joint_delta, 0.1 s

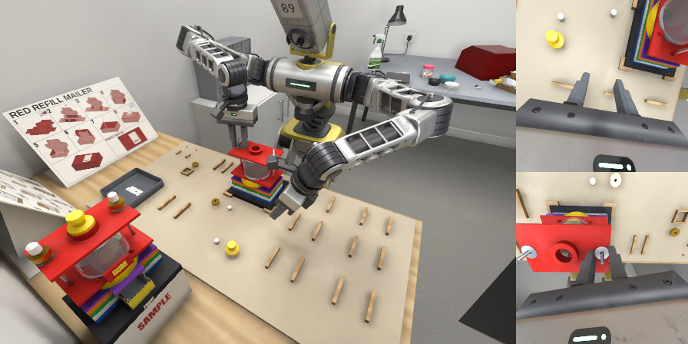R joints 122 22 -109 96 -61 82 52, 422 -58 1006, 0 0 -100, 26 -97 0, 23. L joints 101 38 -105 75 -56 69 -60, 538 142 932, 0 -47 -88, -100 -1 0, 42. Torso joints 346. Base. Camera 930 336 1398, -66 -43 -62, -52 85 -3

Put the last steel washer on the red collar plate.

R500500500500500500500515 B500500500
